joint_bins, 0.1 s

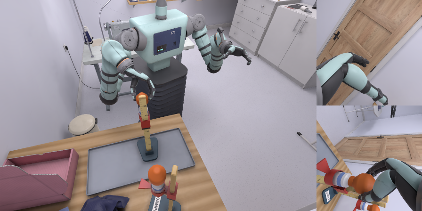R joints 35 41 26 128 113 -137 7, 445 -344 346, 57 -29 -77, 50 87 5, 39, tips 3 11 104, 18 62 105, 4 63 105. L joints 35 16 -14 136 27 -87 136, 497 85 397, 61 -79 -4, -80 -61 -1, 81, tips 13 10 103, 18 -89 104, 3 -89 105. Torso joints 288. Base. Camera 870 -519 760, -61 35 -71, 51 86 -3

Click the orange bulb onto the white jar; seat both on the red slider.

128 128 128 128 128 128 128 76 129 128 128 128 128 128 129 128 127 128 128 128 128 128 128 128 255 128 128 128 128 128 128 128 128 128 128 128 128 128
